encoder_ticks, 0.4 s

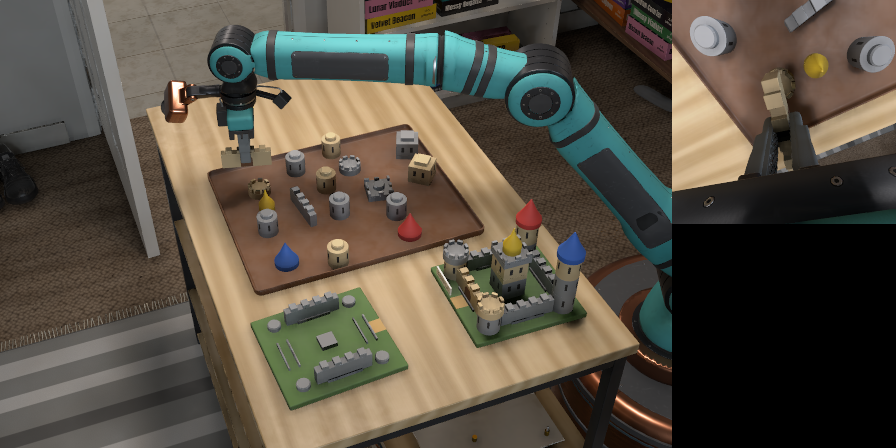R joints 22 34 55 0 90 -10, 921 -340 108, 1 0 -100, 20 98 0, 13. Camera 1100 1084 1165, -18 -73 -66, -96 27 -4
2294,2437,2675,2049,3072,1931,13

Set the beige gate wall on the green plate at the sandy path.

2220,2350,2822,2047,3014,2217,0
